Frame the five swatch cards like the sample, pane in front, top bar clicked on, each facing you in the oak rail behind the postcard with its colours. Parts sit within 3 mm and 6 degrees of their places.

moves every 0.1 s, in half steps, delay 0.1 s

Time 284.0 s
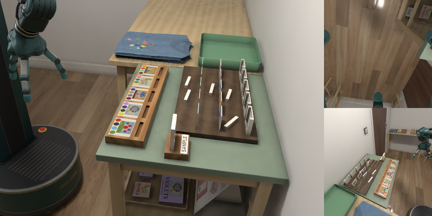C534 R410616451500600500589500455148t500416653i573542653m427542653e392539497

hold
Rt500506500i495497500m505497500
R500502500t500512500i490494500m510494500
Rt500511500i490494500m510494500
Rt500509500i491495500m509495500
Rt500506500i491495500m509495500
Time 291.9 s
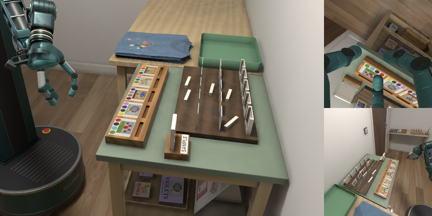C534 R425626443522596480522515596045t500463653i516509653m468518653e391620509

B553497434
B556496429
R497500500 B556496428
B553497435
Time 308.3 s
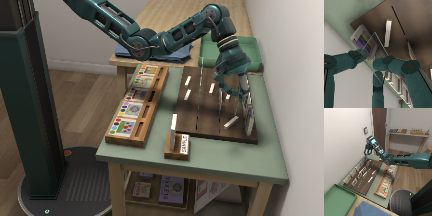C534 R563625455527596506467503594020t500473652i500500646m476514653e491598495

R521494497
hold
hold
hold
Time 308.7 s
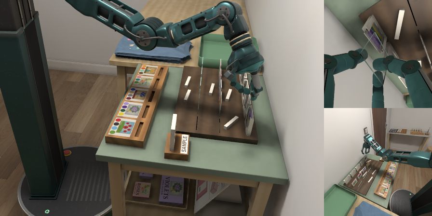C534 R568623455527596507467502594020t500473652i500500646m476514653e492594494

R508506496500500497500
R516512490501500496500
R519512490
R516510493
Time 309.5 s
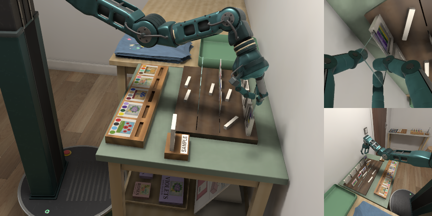C534 R572626453529595508467502594020t500473652i500500646m476514653e493591493

hold
hold
R494500501
R490500499
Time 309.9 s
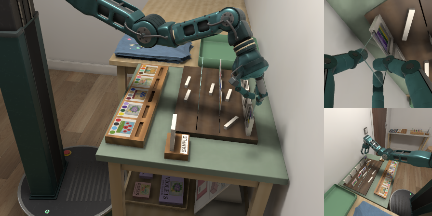C534 R571626453529595508467503594020t500473652i500500646m476514653e492592493

R493502496
R498500493
R501500493498500499500
R501500496496500499500
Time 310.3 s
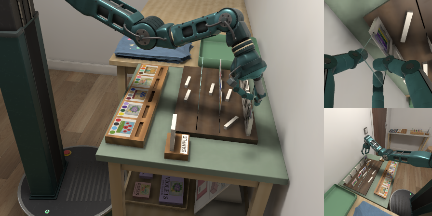C534 R570626452529595507467503594020t500473652i500500646m476514653e492593493

R503504503490500502500
R504506508486500504500
R502510510487500503500
R502510507492500501500t500499500i497498497m501500500
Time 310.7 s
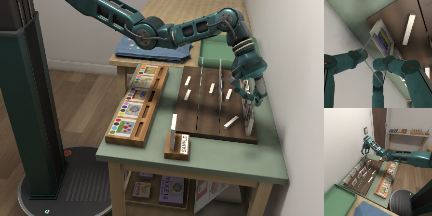C534 R571627452528596500467509594020t500473652i500500646m476514653e492595496

R500506503i495497496
Rt500499500i494497495m502499500
Ri493496494m502499499
Ri492495494m503498499
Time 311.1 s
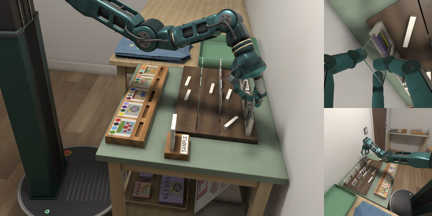C534 R571628453528596498467511594021t500472653i500500645m476514653e492596497

R500502500499500502500t500502499i492495494
R500516503494498501500
R502530507492498501500
R499540507
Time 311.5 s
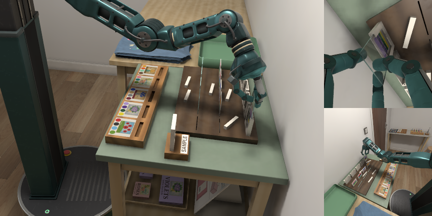C534 R571630453527596496466513593021t500472652i500500645m476514653e492599498

R500538503
R500526500
hold
Rt500501500i498499498
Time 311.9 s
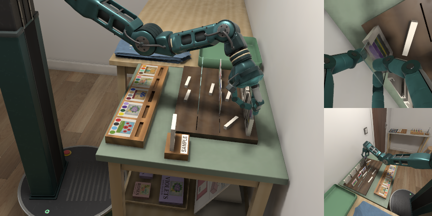C534 R571636454527596495466515593021t500472652i500500645m476514652e491601499

Ri496498497m502499499
Rt500492500i506503504m494503500
Ri507504503m495503500
Rt500493499m495503500
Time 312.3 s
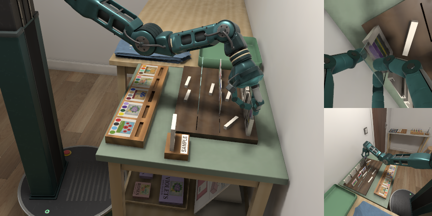C534 R571637453527596495466515593026t500468652i502501647m474515652e491601499

R500500500t500495500i507504503m494504500
Rt500498500i508504503m496502500
Ri508505503
Rt500501500i506503502
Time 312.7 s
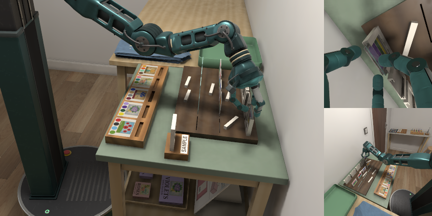C534 R571637453527596495466515593042t500462652i511506650m468518652e491601499

hold
Ri501501501
hold
hold
R494484510
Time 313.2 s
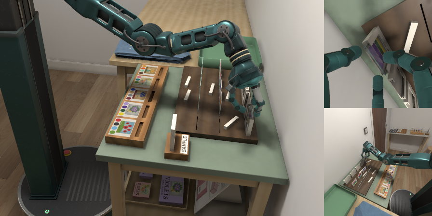C534 R571637453527596495466515593045t500463652i515509652m468518652e491601499

R485470521
R469482547
R452504570500502500500
R444516583
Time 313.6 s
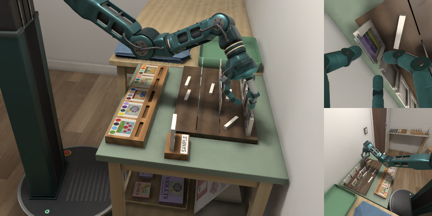C534 R565634462528596494467515593044t500463652i515509652m468518652e488610504

R445516585
R451516574503500500500
R460514560
R475508536
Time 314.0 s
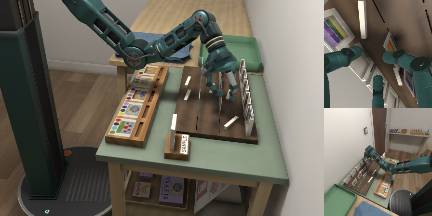C534 R554637478529596495468515593044t500463652i515509652m468518652e480622513

R490504515
hold
hold
hold
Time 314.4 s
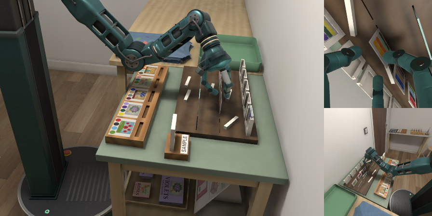C534 R553637480528596495467514593044t500463652i515509652m468518652e480623514

R500516500
R500534500
R500542500
R500534500
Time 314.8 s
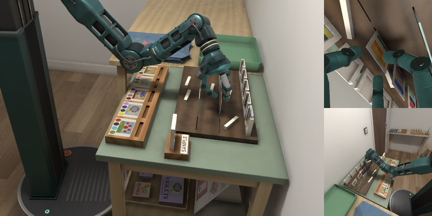C534 R553643480528596495467514593044t500463652i515509652m468518652e478625514

R500520500
hold
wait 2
Rt500508501i491495496m505497501
hold
